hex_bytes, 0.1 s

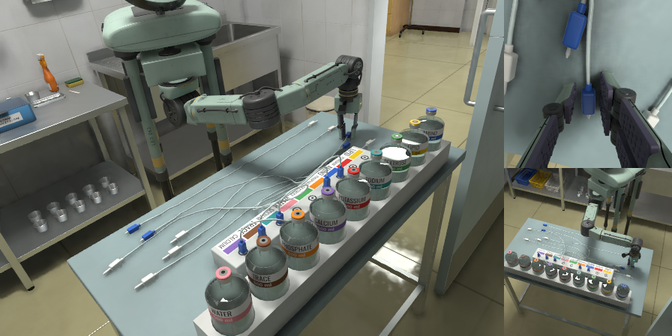R 273 644 1194, 1 100 1, -89 0 46, 26. Base. Camera 666, -6 53 84, 99 12 0

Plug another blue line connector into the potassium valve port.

801806804800800800C87800800800
